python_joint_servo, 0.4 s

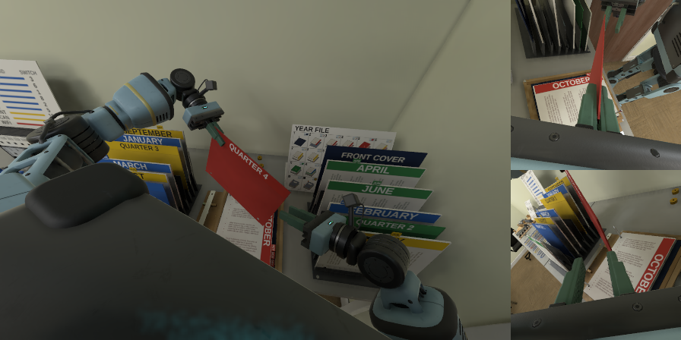R joints 32 16 -44 120 55 -53 1, 364 92 270, 22 92 -32, 87 -33 -36, 30. L joints 79 64 -61 76 134 -98 -77, 444 352 353, -21 -80 -57, -98 14 16, 2. Torso joints 503. Base. Head 30 45. Camera 103 40 681, 61 35 -71, 50 -87 0
right.servo_j([0.563, 0.280, -0.771, 2.088, 0.954, -0.924, 0.016])
right.gripper.move(0.030)
left.servo_j([1.375, 1.113, -1.069, 1.329, 2.346, -1.707, -1.342])
left.gripper.move(0.002)
torso.move(0.503)
base.move(0.000, 0.000, 0.000)
head.move(0.524, 0.787)

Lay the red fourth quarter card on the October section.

right.servo_j([0.921, 0.218, -0.834, 1.997, 1.089, -1.232, -0.011])
left.servo_j([1.417, 1.079, -1.074, 1.285, 2.311, -1.806, -1.360])
left.gripper.move(0.000)
